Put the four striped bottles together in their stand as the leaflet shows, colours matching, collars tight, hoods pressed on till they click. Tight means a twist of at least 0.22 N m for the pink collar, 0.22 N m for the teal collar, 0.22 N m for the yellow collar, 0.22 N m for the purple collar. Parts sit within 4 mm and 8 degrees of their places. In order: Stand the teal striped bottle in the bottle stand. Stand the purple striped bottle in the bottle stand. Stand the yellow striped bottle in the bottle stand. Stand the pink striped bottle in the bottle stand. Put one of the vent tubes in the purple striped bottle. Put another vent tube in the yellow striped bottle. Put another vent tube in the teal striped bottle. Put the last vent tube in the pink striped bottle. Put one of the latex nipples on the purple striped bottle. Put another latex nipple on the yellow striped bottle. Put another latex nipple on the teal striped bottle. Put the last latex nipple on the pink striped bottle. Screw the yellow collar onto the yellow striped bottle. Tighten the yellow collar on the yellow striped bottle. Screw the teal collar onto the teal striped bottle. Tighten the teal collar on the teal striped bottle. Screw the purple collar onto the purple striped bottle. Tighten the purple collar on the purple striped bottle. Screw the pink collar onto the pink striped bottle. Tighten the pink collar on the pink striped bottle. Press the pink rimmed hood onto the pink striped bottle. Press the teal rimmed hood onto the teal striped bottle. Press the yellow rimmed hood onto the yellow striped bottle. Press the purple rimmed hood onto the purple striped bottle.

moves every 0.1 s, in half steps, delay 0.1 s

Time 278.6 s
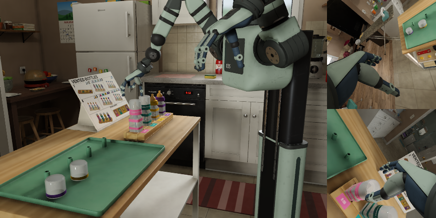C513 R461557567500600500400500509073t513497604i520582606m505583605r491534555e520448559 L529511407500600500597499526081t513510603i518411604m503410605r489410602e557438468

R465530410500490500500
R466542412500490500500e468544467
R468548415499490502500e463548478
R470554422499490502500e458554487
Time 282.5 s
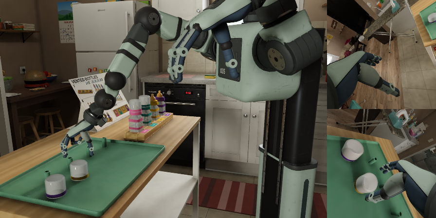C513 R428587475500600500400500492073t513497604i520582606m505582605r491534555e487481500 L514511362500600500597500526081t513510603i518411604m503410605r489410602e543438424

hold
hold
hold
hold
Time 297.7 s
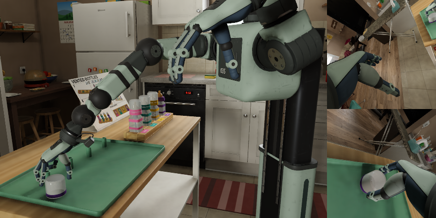C513 R418597447500600500408500460062t512503605i520579607m505576605r491534556e488507492 L514512361501600500597499526081t513510603i518411604m503410605r489410602e543438423

Rt500505500i500508498m500495500
Rt500504500m500495500
Rt500501500m500498500
Rt501513499i500496501m500494499r500500499
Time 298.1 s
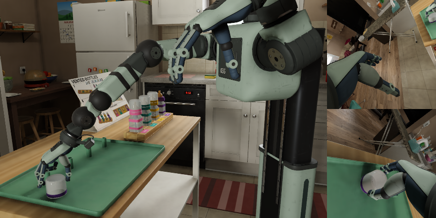C513 R418597447500600500408500460060t513506604i520586605m505572606r491534556e488507492 L514512361501600500597499526081t513510603i518411604m503410605r489410602e543438423

Rt502527496i500487503m500487497r500500497
Rt503537490i499481503m500481495
Rt502533491m500479495
Rt501533490i499487500m500475494r500500498
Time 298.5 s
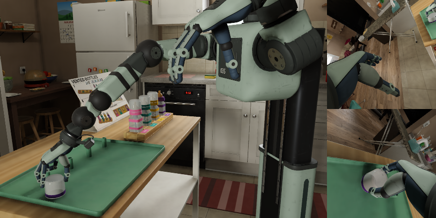C513 R418597447500600500408500460050t514512605i519576608m505574605r491534553e488507492 L514512361501600500597499526081t513510603i518411604m503410605r489410602e543438423

R504486507t501533490r500500498
R505466516500502500500i499490500r500500498
R514452538500504500500t501534489m500475493r500500498
R526450565498506499500
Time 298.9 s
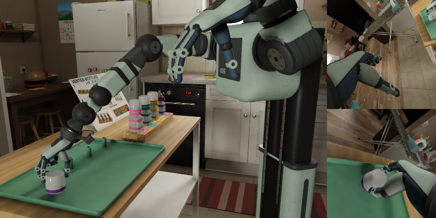C513 R419592450499600500408500461049t514512605i519575607m505574605r491534550e487498493 L514512361501600500597499526081t513510603i518411604m503410605r489410602e543438423

R534454588499510498500r500501498
R538456600501512498500
R540458602500512500500
R540458602500512500500i500490500r500501498
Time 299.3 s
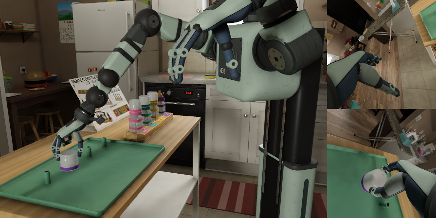C513 R426582470499600500405499468049t513512605i519575607m505574605r491535549e487478502 L514512361501600500597499526081t513510603i518411604m503410605r489410602e543438423

R540460602501512498500
R538460602501512498500
R538460602499512498500
R538458602500514500500
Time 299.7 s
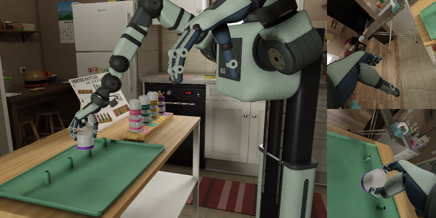C513 R434573491500600500403500476049t513512605i520575607m505574605r491536547e490464513 L514512361501600500597499526081t513510603i518411604m503410605r489410602e543438423

R540458600500514500500
R540458600501514498500
R540460602501514498500
R538460602500514500500
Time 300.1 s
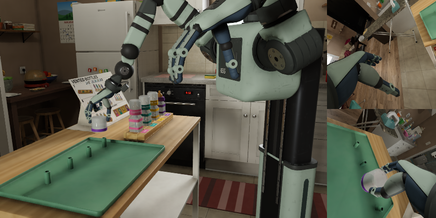C513 R442565513500600500401500486049t513512605i520575607m505574605r491536547e496453526 L514512361501600500597499526081t513510603i518411604m503410605r489410602e543438423

R538458600500514500500
R538458600500514500500
R538460600501514498500
R540460600501514498500
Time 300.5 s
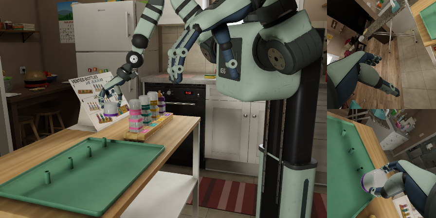C513 R449556534500600500400500497049t513512605i520575607m505574605r491536547e505445541 L514512361501600500597499526081t513510603i518411604m503410605r489410602e543438423

R540458600500514500500
R538458600500514500500e559476541
R538458600500514500500e546476508
R538458600500514500500e532478483
